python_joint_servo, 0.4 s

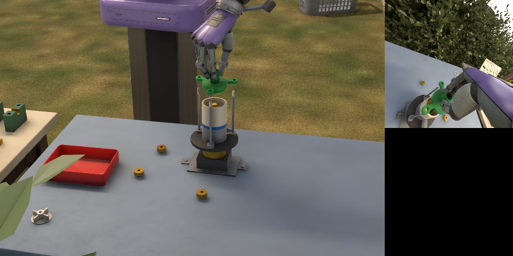R joints -47 95 121 -35 -84 73, 562 408 1050, 0 0 -100, 90 -43 0, 14, tips 16 33 121, 24 61 122, 6 63 123, -8 29 65, -17 31 56. Torso joints 702. Base. Camera 1735 777 1561, -83 -30 -47, -33 94 -2
arm.servo_j([-0.826, 1.654, 0.121, -0.614, -1.460, 1.276])
arm.gripper.move(0.014)
arm.move_thumb(0.016, 0.033, 0.121)
arm.move_index(0.024, 0.061, 0.122)
arm.move_middle(0.006, 0.063, 0.123)
arm.move_ring(-0.008, 0.029, 0.065)
arm.move_little(-0.017, 0.031, 0.056)
torso.move(0.702)
base.move(0.000, 0.000, 0.000)

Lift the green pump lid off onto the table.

arm.servo_j([-0.841, 1.668, 0.195, -0.612, -1.469, 1.262])
arm.gripper.move(0.000)
arm.move_thumb(0.016, 0.045, 0.118)
arm.move_index(0.023, 0.057, 0.122)
arm.move_middle(0.006, 0.056, 0.120)
arm.move_ring(-0.008, 0.029, 0.064)
arm.move_little(-0.016, 0.031, 0.058)
